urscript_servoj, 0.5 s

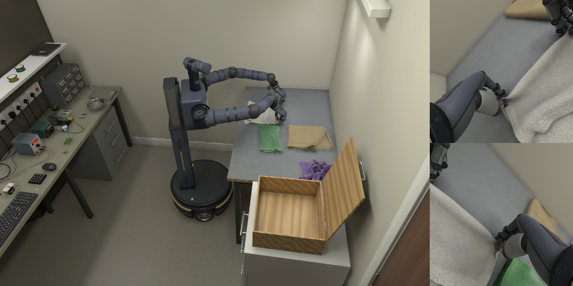R joints 98 8 -114 73 73 -60 78, 643 10 29, -10 2 -99, 99 -6 -10, 0, tips 15 36 124, 21 51 126, 2 48 126, -12 47 121, -27 48 109. L joints 79 37 -80 65 82 -58 0, 691 227 29, -10 3 -99, -88 46 11, 0, tips 17 -36 124, 22 -50 126, 8 -51 125, -12 -47 122, -27 -49 109. Torso joints 589. Base. Camera 105 -1837 1517, 2 75 -67, 99 -8 -7
servoj([1.7154, 0.1344, -1.9886, 1.2687, 1.2801, -1.0453, 1.3576]) # right
rq_move(255) # right
set_thumb([0.015, 0.036, 0.124]) # right
set_index([0.021, 0.051, 0.126]) # right
set_middle([0.002, 0.048, 0.126]) # right
set_ring([-0.012, 0.047, 0.121]) # right
set_little([-0.027, 0.048, 0.109]) # right
servoj([1.3811, 0.6437, -1.4009, 1.1341, 1.4254, -1.0165, 0.0053]) # left
rq_move(255) # left
set_thumb([0.017, -0.036, 0.124]) # left
set_index([0.022, -0.050, 0.126]) # left
set_middle([0.008, -0.051, 0.125]) # left
set_ring([-0.012, -0.047, 0.122]) # left
set_little([-0.027, -0.049, 0.109]) # left
set_torso([0.589])
set_base([0.000, 0.000, 0.0000])

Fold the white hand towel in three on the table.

servoj([1.6371, 0.0472, -1.9072, 0.9356, 1.4173, -1.0467, 1.0689]) # right
set_thumb([0.020, 0.074, 0.104]) # right
set_index([0.018, 0.028, 0.114]) # right
set_middle([0.005, 0.037, 0.119]) # right
set_little([-0.028, 0.048, 0.109]) # right
servoj([1.4238, 0.3957, -1.3501, 0.6439, 1.5139, -1.0975, -0.2684]) # left
set_thumb([0.020, -0.072, 0.104]) # left
set_index([0.018, -0.027, 0.114]) # left
set_middle([0.005, -0.040, 0.119]) # left
set_base([0.000, 0.000, 0.0001])
